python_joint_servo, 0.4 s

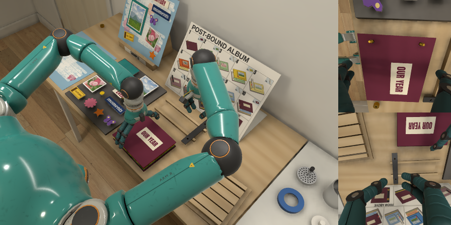R joints 124 54 -81 79 104 -92 -34, 583 -134 162, 1 0 -100, 6 100 0, 30, tips 0 -24 145, 12 23 146, -12 23 146. L joints 118 46 -84 109 -84 79 83, 435 16 52, 0 -3 -100, 100 -9 0, 126, tips 0 92 133, 12 -91 135, -12 -91 135. Torso joints 387. Base. Camera 46 -483 963, 46 41 -79, 67 -74 1
right.servo_j([2.161, 0.947, -1.420, 1.379, 1.815, -1.613, -0.600])
right.gripper.move(0.030)
right.move_thumb(0.000, -0.024, 0.145)
right.move_index(0.012, 0.023, 0.146)
right.move_middle(-0.012, 0.023, 0.146)
left.servo_j([2.056, 0.799, -1.467, 1.901, -1.474, 1.379, 1.443])
left.gripper.move(0.126)
left.move_thumb(0.000, 0.092, 0.133)
left.move_index(0.012, -0.091, 0.135)
left.move_middle(-0.012, -0.091, 0.135)
torso.move(0.387)
base.move(0.000, 0.000, 0.000)

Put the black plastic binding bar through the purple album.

right.servo_j([2.068, 0.899, -1.449, 1.340, 1.753, -1.517, -0.622])
left.servo_j([2.141, 0.953, -1.410, 1.938, -1.338, 1.462, 1.340])
left.move_thumb(0.000, 0.080, 0.142)
left.move_index(0.012, -0.080, 0.143)
left.move_middle(-0.012, -0.079, 0.143)
